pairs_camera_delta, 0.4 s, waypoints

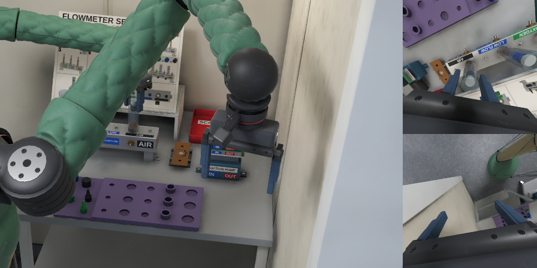R 65 78 1192, -7 84 54, -96 -21 20, 110. L -213 -92 2101, -7 84 54, -76 -39 52, 44. Base. Camera 1272, 7 -84 -54

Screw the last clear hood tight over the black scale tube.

R: position x=+2 y=-3 z=+5 rotation rx=+0.1 ry=+0.0 rz=-0.1 | L: position x=-6 y=-35 z=-58 rotation rx=+0.0 ry=+0.2 rz=-0.1 grip=-18 | base forward=+0 left=+0 turn_left=+0.0
